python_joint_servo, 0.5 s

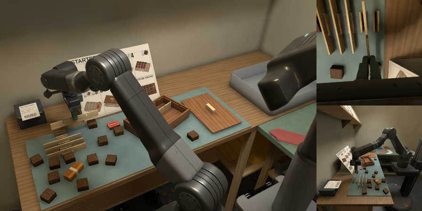R joints -23 59 50 0 71 111, 702 204 943, 0 0 -100, 100 3 0, 3. Torso joints 485. Base. Camera -312 363 1741, 69 -40 -60, -48 -88 2
arm.servo_j([-0.403, 1.029, 0.865, 0.005, 1.244, 1.945])
arm.gripper.move(0.003)
torso.move(0.485)
base.move(0.000, 0.000, 0.000)

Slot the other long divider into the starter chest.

arm.servo_j([-0.251, 0.884, 1.117, 0.002, 1.138, 1.704])
arm.gripper.move(0.000)
